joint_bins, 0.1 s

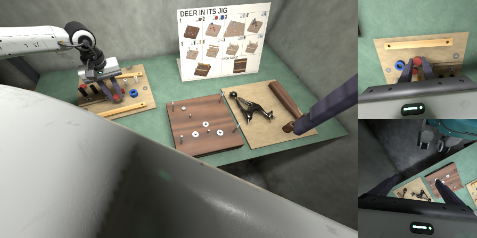R joints 125 50 -94 123 -58 97 -106, 323 -185 320, 0 0 -100, 0 100 0, 128. L joints 82 83 -98 106 -96 74 -108, 380 448 54, 1 0 -100, -74 67 -1, 29. Torso joints 363. Base. Head 25 59. Camera 131 29 535, 46 22 -86, 42 -91 0

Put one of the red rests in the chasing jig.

128 128 128 128 128 128 128 255 141 122 121 138 130 134 144 0 127 128 128 128 128 128
